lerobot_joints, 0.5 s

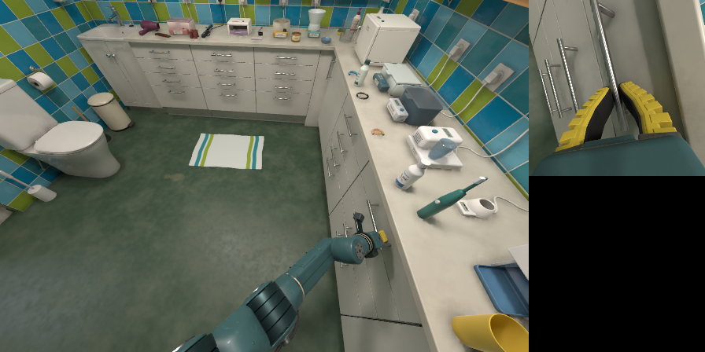R joints -12 46 -6 27 -55 -15 -12, 705 66 757, 85 -4 -52, 49 -30 82, 8. Torso joints 230. Base. Head 64 54. Camera 232 66 1418, 26 53 -81, 90 -44 0
{"j1.pos": -12.2, "j2.pos": 45.8, "j3.pos": -6.1, "j4.pos": 27.0, "j5.pos": -54.8, "j6.pos": -15.2, "j7.pos": -12.0, "grip.pos": 9, "t1.pos": 230.2, "forward.pos": 0.0, "left.pos": 0.0, "turn_left.pos": 0.0, "pan.pos": 63.9, "tilt.pos": 53.8}

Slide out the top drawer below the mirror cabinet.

{"j1.pos": -19.5, "j2.pos": 22.4, "j3.pos": 10.5, "j4.pos": 45.8, "j5.pos": -41.8, "j6.pos": -28.5, "j7.pos": -23.6, "grip.pos": 2, "t1.pos": 230.3, "forward.pos": 0.1, "left.pos": 0.0, "turn_left.pos": 0.0, "pan.pos": 63.9, "tilt.pos": 53.8}
